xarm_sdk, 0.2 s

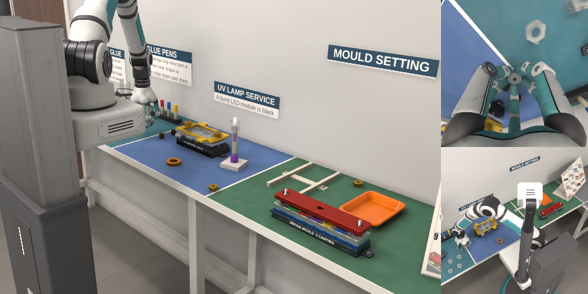R 476 367 58, 0 0 -100, 100 0 0, 23, tips 0 -19 146, 19 -6 146, 11 16 146, -11 16 145, -18 -6 146. Base. Camera -470 -1050 633, 64 67 -37, 72 -69 1
arm.set_servo_cartesian([475.8, 366.9, 58.2, 179.9, 0.0, 90.1])
arm.set_gripper_position(122)
arm.move_thumb(0.0, -18.8, 146.2)
arm.move_index(18.6, -6.1, 145.7)
arm.move_middle(11.3, 16.0, 146.2)
arm.move_ring(-11.4, 16.0, 145.0)
arm.move_little(-17.9, -5.9, 145.9)
base.move(0.0, 0.0, 0.0)

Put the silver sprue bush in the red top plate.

arm.set_servo_cartesian([474.8, 356.9, 98.9, 180.0, 0.1, 90.1])
arm.set_gripper_position(40)
arm.move_thumb(0.0, -14.2, 144.0)
arm.move_index(12.6, -4.1, 142.7)
arm.move_middle(7.3, 8.5, 142.2)
arm.move_ring(-8.4, 11.5, 142.0)
arm.move_little(-12.2, -4.0, 142.5)
